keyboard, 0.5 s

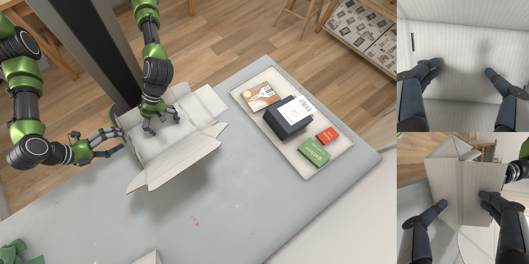R -311 625 232, 79 39 48, 27 -91 30, 59, tips 0 -38 145, 12 36 147, -12 41 147. L -174 697 315, 16 97 -19, -83 3 -56, 84, tips 0 50 145, 12 -50 147, -12 -53 146. Base. Camera 1497, -6 92 38, 100 6 0

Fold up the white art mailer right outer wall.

R> d14 r1 w11 l1 x2 thumb 0 -5 1 index 0 4 1 middle 0 -2 0 L> x1
